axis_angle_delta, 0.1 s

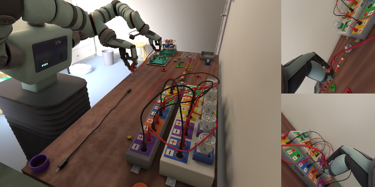R 552 -17 217, 34 -11 -93, 94 1 34, 2, tips 12 29 105, 13 49 106, 6 38 53. L 533 361 174, 13 33 -93, -99 1 -13, 1, tips 12 -30 104, 13 -51 106, 5 -38 53. Base. Camera 798 -531 437, -33 79 -51, 93 38 -1

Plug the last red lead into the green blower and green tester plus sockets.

right position: 2.0 2.5 1.9; rotation: 0.89 -0.40 0.22 9.3; gripper: 0.0; thumb: 0.2 1.3 -0.5; index: 0.2 -1.3 -0.5; middle: 0.0 0.0 0.0
left position: 0.6 -0.7 2.8; rotation: -0.97 -0.24 -0.10 6.7; gripper: 0.0; thumb: 0.1 -0.9 -0.3; index: 0.1 0.8 -0.3; middle: 0.0 0.0 0.0
base: 0.0 0.0 0.0
